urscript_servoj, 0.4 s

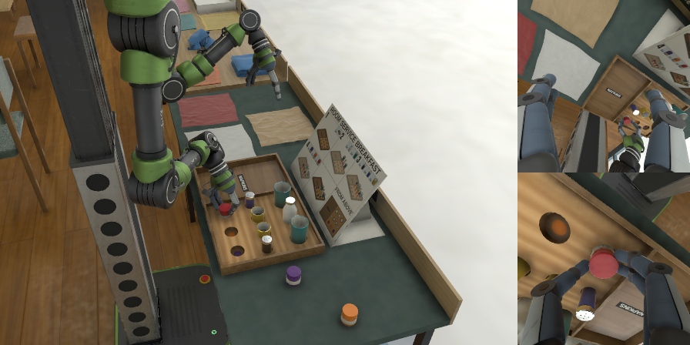R joints -62 -19 97 -37 -94 -66, 238 -60 55, 0 0 -100, -65 76 0, 34, tips 0 -28 145, 12 23 147, -12 25 147. L joints 16 -1 123 40 -106 121, 447 252 302, 0 0 -100, 50 -87 0, 126, tips 0 75 145, 12 -74 147, -12 -74 147. Torso joints 811. Base. Camera 101 -1199 1135, 17 76 -63, 97 -22 -1
servoj([-1.0900, -0.3301, 1.6932, -0.6395, -1.6457, -1.1459]) # right
rq_move(186) # right
set_thumb([0.000, -0.028, 0.145]) # right
set_index([0.012, 0.023, 0.147]) # right
set_middle([-0.012, 0.025, 0.147]) # right
servoj([0.2729, -0.0128, 2.1388, 0.7037, -1.8446, 2.1163]) # left
rq_move(0) # left
set_thumb([0.000, 0.075, 0.145]) # left
set_index([0.012, -0.074, 0.147]) # left
set_middle([-0.012, -0.074, 0.147]) # left
set_torso([0.811])
set_base([0.000, 0.000, 0.0000])

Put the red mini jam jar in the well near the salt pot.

servoj([-1.0878, -0.3302, 1.6918, -0.6400, -1.6434, -1.1469]) # right
rq_move(182) # right
set_thumb([0.000, -0.029, 0.145]) # right
set_index([0.012, 0.024, 0.147]) # right
set_middle([-0.012, 0.026, 0.147]) # right
